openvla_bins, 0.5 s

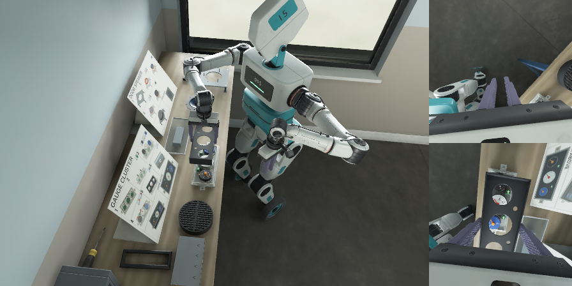R -52 -16 1461, -3 66 75, -100 -9 4, 104. L 234 115 1337, -3 66 75, -77 47 -44, 23. Base. Camera 1225, 3 -66 -75

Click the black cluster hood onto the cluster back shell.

136 182 139 129 128 129 187 128 128 128 128 128 128 46 128 128 128
